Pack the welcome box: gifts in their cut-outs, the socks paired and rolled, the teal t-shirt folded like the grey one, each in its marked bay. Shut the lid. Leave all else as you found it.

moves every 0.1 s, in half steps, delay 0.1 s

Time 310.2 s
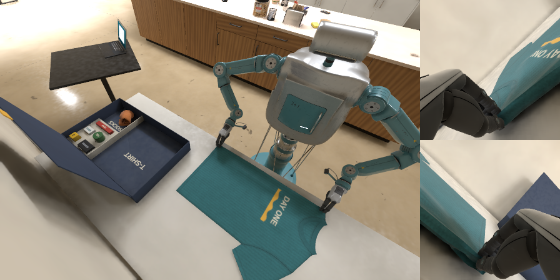C551 R513737427469586460447450432000t515535625i521548625m506550625e517662514 L638737329469587461554550568000t516464625i521449626m506450627e729671372

R500502502 L502502502
R500500500
L500500500
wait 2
Rt503529488i498483492m499492495 Li498517492m499511493
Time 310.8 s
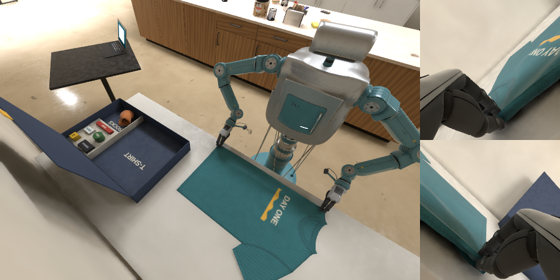C551 R514738428469587461447450432000t515535625i521548625m506550625e517662514 L639738330469587461554550568000t516464625i521449626m506450627e729671372

Rt502519492i499492496m499499497 Lt501480492i499508496m499503496
Rt501499498i500511501m499513500 Lt500501498i500490500m499487500
Rt500485499i500521500m500522501 Lt500515499i499479500m500475501
Rt501481501i500524500m500519501 Lt500520500m501479500
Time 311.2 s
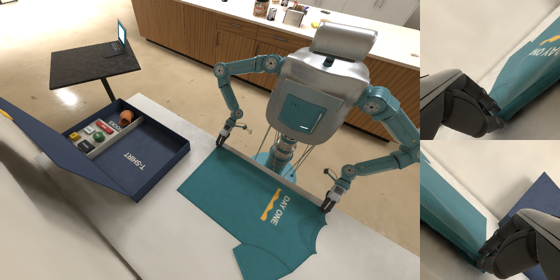C551 R514738428469587461447450432000t515537625i521550625m504551624e517662514 L639738330469587461554550568000t515463625i522448626m503448626e729671372

Rt500483501i500519499m500514500 Li500484499m501486498
Rt500493500i500509500m500506500 Lt500507500i500493499m501496498
Rt500496500i500502500 Li500497500
Lt499503500
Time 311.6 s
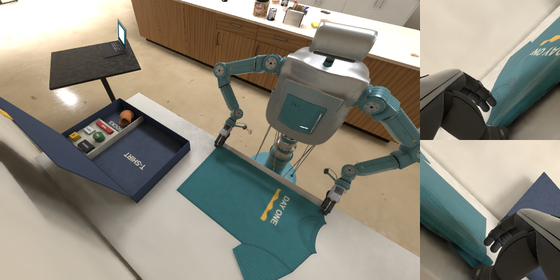C551 R514738428469586461447450432038t515521624i521575625m504574625e517662514 L639738330469587461554550568038t516479624i521426625m504425625e729671372

R500502500t500496500i500499500
Lt499504500
Rt500496501
R502500502t500496501 L500500502t499504501
R503500504t500495501 L503500504t500504501
R503500504 L505500503t500504501
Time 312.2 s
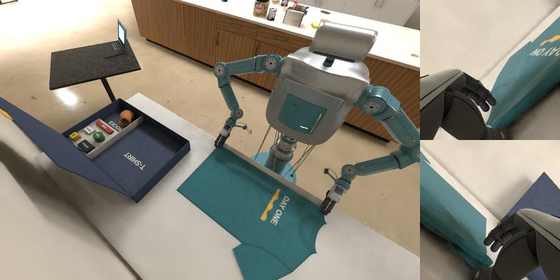C551 R514738428469587461447450432039t515520624i521575625m504574625e517662514 L639738330469587461554550568040t515480624i521425625m504425625e729671372

R503500506 L505500503
R505500505 L505498505
R505498507502500498500 L505496507
R508494511504500497500 L507494509504500497500
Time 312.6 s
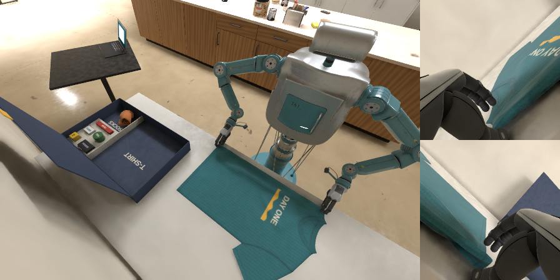C551 R515738429469587461447450431041t515519624i521575625m504574625e517662514 L640737331470587461554550568041t515482625i521425625m504425625e730670372

R508486513506500497500 L508486511506500497500
R510478511507500495500t500501500 L508478511507500495500t500498500
R505466507509500493500t500503500 L507468507509500493500
R500458500513500490500 L502456502513500490500
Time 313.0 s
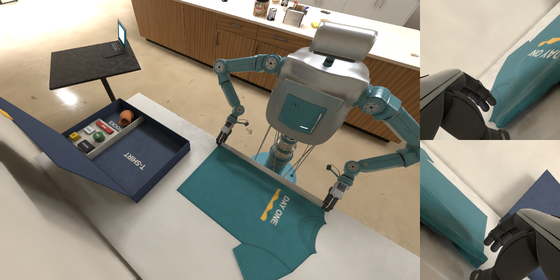C551 R517734432472590465445455429043t515517625i521575625m504574625e517658517 L642734334472589465555545570042t515483625i521425625m504425625e732666371

R490450489516500487500 L490448489516500487500
R482446476518500485500 L480446477518500485500
R472452464516500485500 L472454464518500485500
R467462457514500488500 L467464457516500487500
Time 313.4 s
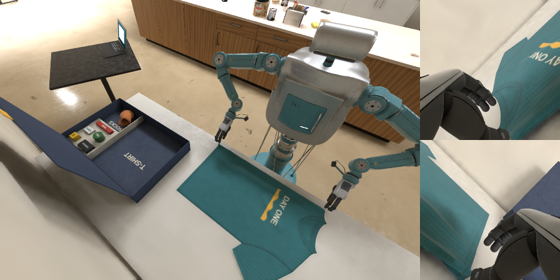C551 R515725430480595474442467425041t515519625i521575625m504574625e515650519 L640725332480594474558533574041t515481625i521425625m504425625e731657365

R470476460513500490500 L468476461513500492500
R477486469509500493500 L475486469509500495500
R487494484 L488494486
hold
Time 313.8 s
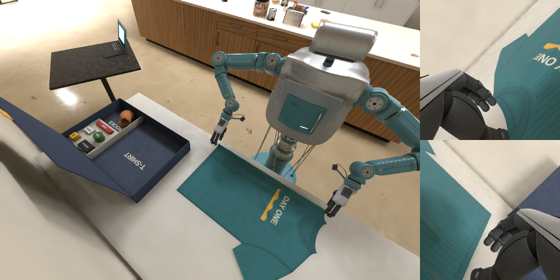C551 R509719421487598483440479423040t515519625i521575625m504574625e513649515 L634719324487598483560521577041t515481625i521425625m504425625e726659361

R500500500 L500500500
R500500500
R497500496 L497500496
R488502486502500500500 L486502488502500498500
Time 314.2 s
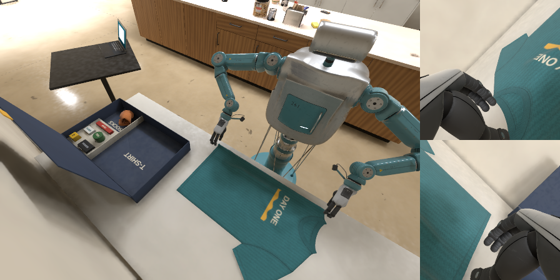C551 R509719421487598483440479423040t515519625i521575625m504574625e513649514 L634719323487598483560521577041t515481625i521425625m504425625e726659360

R477506471504500497500 L474504474
R464508451 L456508454504500497500
R452508437504500497500e485518444 L444510440506500497500
R447508429505500495500e486518433 L437510435505500495500
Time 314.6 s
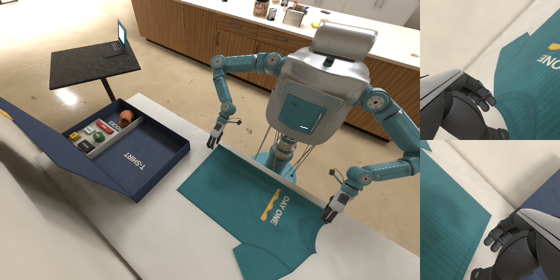C551 R503720414489598485440482422040t515519625i521575625m504574625e511652509 L627720316489598486561518577041t515481625i521425625m504425625e720664358

R447508429505500495500e487514431 L439510433505500495500
R447508431505500495500 L439508435505500495500
R447510431506500497500 L439508435504500497500
R449512431506500497500 L439510435504500497500
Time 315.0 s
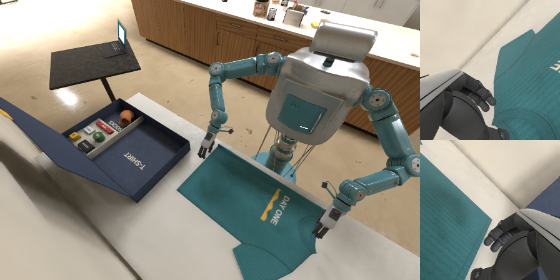C551 R492722399493599490439488422040t515519625i521575625m504574625e509655495 L614722302492599490561512578041t515481625i521425625m504425625e703671352

R449516433506500497500 L440516437505500495500e409500478
R449526435506500497500 L444526440505500495500
R452536441505502495500 L450536441503498495500
R460542450503502495500 L462544449503498495500
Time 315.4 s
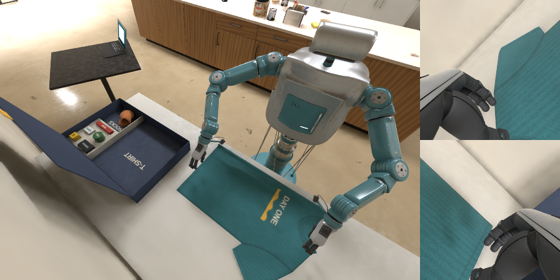C551 R481727385496600495439493421040t515519625i521575625m504574625e509657477 L601727289496600495562507578041t515481625i521425625m504425625e684672348

R468542461504500497500 L469544458504500497500
R475536471504500499500 L477536469504500497500
R483526480 L485526480
R490514489502500500500 L494514489
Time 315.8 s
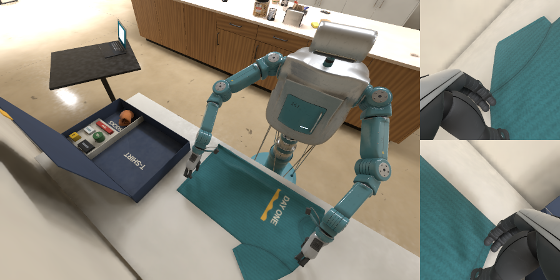C551 R475734377498600497439497421040t515519625i521575625m504574625e514661462 L596734282498600498562503578041t515481625i521425625m504425625e666672348

hold
R498500500 L500500500500500500500
L500500500
hold
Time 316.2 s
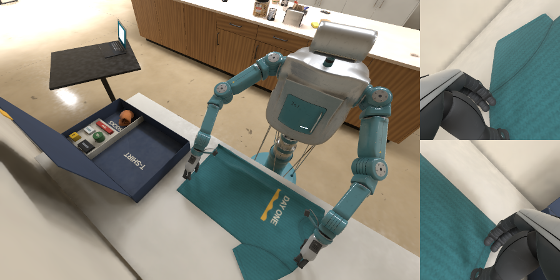C551 R474736376498600498439498421040t515519625i521575625m504574625e515662459 L595736280498600498562503579041t515481625i521425625m504425625e662671348

hold
R502504500 L500504500
R502508500 L500508500
R502514500 L500514500
R500516500 L502516498
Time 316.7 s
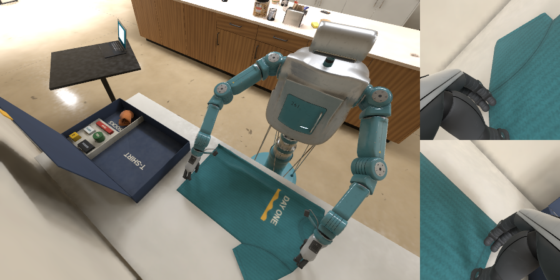C551 R474737376498600498439498421040t515519625i521575625m504574625e516663458 L595737280498600498562503579041t515481625i521425625m504425625e662671348

R500516500 L504516497
R500514498 L502514500
R502512498 L500512500
R502508500 L500508500
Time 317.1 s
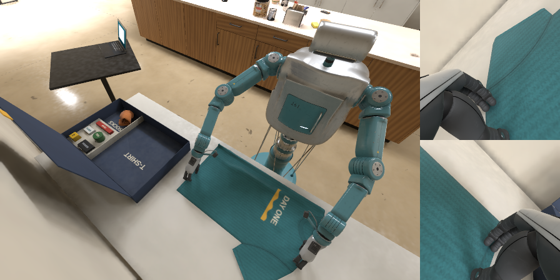C551 R474740376498600498439498421040t515519625i521575625m504574625e517664457 L595740280498600498562503579041t515481625i521425625m504425625e660672349

L500504500
hold
Lt501499499
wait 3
Rt501500500
Rt501505500i500495500m500495500 Lt500496501i500505500m500505500
hold
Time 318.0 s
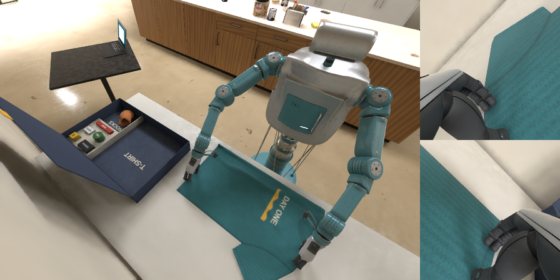C551 R474740376498600498439498421040t514519625i521575625m504574625e517665456 L595741280498600498562503579041t515481624i521425625m504425625e659672349

Ri500495500m500495500 Li500505500m500505500
Rt500505500i500495500m500495500 Lt500495500i500506500m500505500
Rt500505500i500495500m500495500 Lt500494500m500505500
Rt500505500i500495500m500495500 Li500506500m500505500
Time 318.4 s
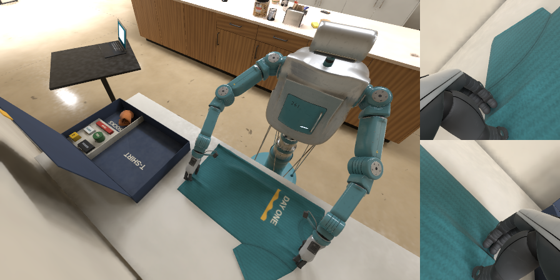C551 R475740376498600498439498421032t515523625i521570625m504569625e518665456 L595741280498600498562503579033t515478625i521430626m504430625e659672349

Rt500506500i500495500m500495500 Lt500494500i500506500m500505500
Rt500506500i500495500m500495500 Lt500494500i500506500m500505500
Rt500506500i500494500m500495500 Lt500494500i500506500m500505500
Rt500506500i500494500m500495500 Lt500494500i500506500m500505500
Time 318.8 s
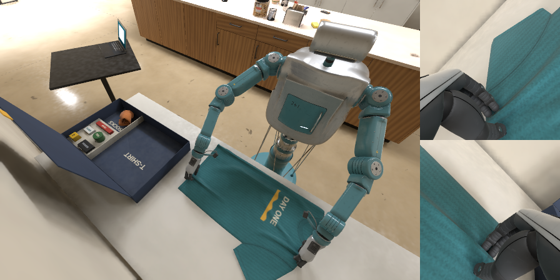C551 R475740376498600498439498421019t515528625i521563626m504562625e518665456 L595741280498600498562503579019t515472625i521438626m504437625e659672349

Rt500506500i500494500m500495500 Lt500494499i500507499m500505500
Rt500506500i500494500m500495500 Lt500493499i500507499m500505500
Rt500507500i500493500m500494500 Lt500494500i500506500m500505500
Rt500508499i500493499m500494499 Li500505500m500505500
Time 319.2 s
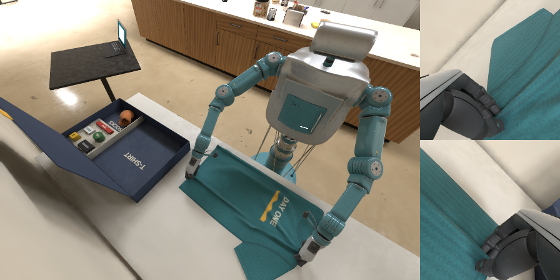C551 R475740376498600498439497421008t515534625i521556626m504556626e517665456 L595741280498600498562503579007t515466625i521445625m505443625e659672349

Rt500509499i500492498m500494499 Lt500494500i500507499m500505500
Rt500506499m500494499 Lt500492499m500506499
Rt500504499 Lt500496499m500507499
Rt501514496i499492497m500497498 Lt501490497i499505498m500503498
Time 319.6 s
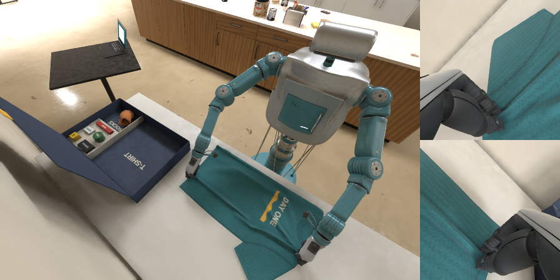C551 R475740376498600498439497421001t515536626i522552626m504552626e517665456 L595740280498600498562503579002t515465626i522448626m504447626e659672349

Rt502524491i498486494m501494496 Lt502479493i498512495m500506496
Rt503533486i497481491m501491494 L502506500t503469488i497517492m500508495
Rm501490495 Lt504466486i497519491m501510495
R501506504 L504506501m501510495
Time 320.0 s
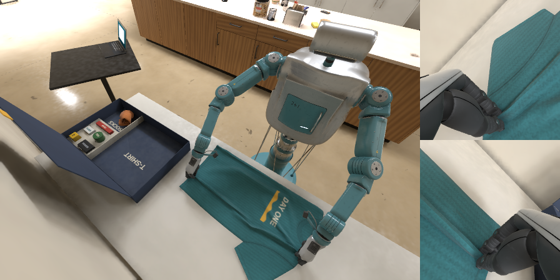C551 R475740376498600498439497421000t516538626i522551626m504551626e517665456 L595740280498600498562503579001t515465626i522450625m504449626e659672349

R503506506 L507506505
R505506507 L507506507
R507506509e494494511 L507506509
R506506511 L507506509
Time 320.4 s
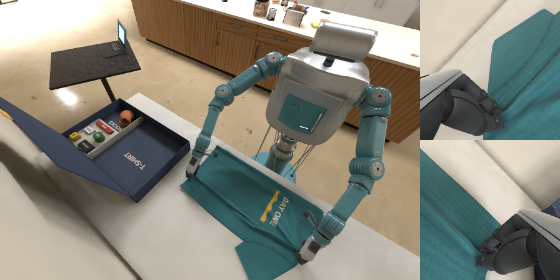C551 R475740376498600498439497421000t516538625i523551626m504551626e517665458 L595740281498600498562503579000t515464626i523449626m505449626e661673349

R506506511 L509506509
R506506511 L509506509
R505506509 L507506509
R505506509 L507506507
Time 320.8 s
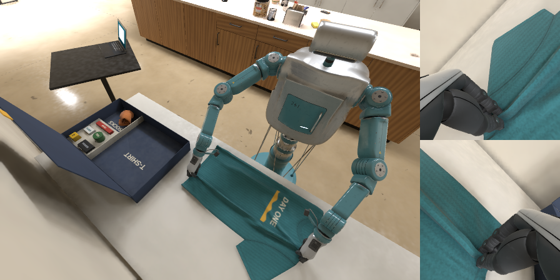C551 R476740378498600498439497421000t516538625i523551626m504551626e515664460 L597740282498600497562503579000t515464626i523449626m504449626e665674349

R505506509 L507506505
R505506507 L505506505
R503506506 L505506505
hold
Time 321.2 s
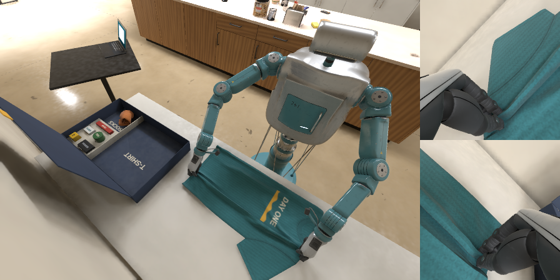C551 R477740379498600498439497421000t516538625i523551626m504551626e515663462 L598740283498600498562503579000t515464626i523449626m504449626e667674349

hold
hold
hold
R503496506502502498500 L505496503502500498500
R505486509504502497500 L507486507503500495500
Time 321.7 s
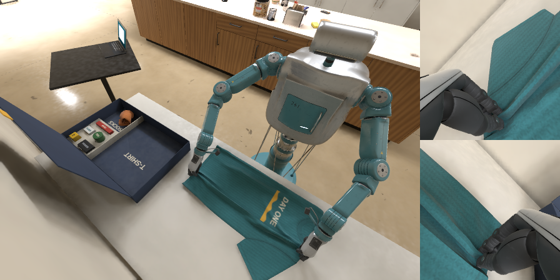C551 R478740379498600498439497421000t516538625i523551626m504551626e515663462 L598740284498600498562503579000t515464626i523449626m504449626e667675349

R506470511504500497500 L510470511504500497500
R508460515504500497500 L512458512506500497500
R511456517505500495500 L514456514505500495500
R513456516505500495500 L513456516505500495500
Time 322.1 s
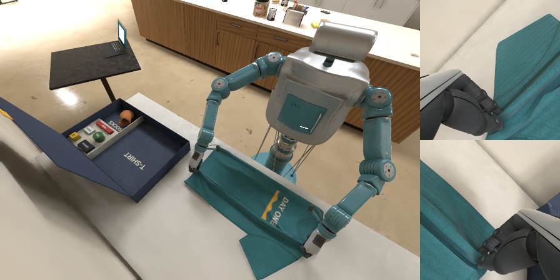C551 R479734382500600501438501421000t516538625i523551626m504551626e512660466 L600734286501600501562499579000t515464626i523449626m504449626e672673348

R513458518506500497500 L515458516506500497500e530482487
R513458520504500497500 L517458518504500497500e531480489
R516460522503500495500 L517460520504500497500e529484491
R516460522503500495500 L518460522506500497500
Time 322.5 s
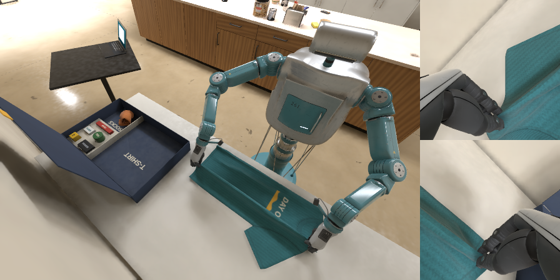C551 R482725386503600504438505421000t516538625i523551626m504551626e509656472 L604725290503600504562495579000t515464626i523449626m504449626e678670346

R516462522506500497500 L518462522506500497500
R516462522506500497500 L518462522504500497500
R518462524e492474524 L519464521503500495500
R518462526503500495500 L520464523505500495500
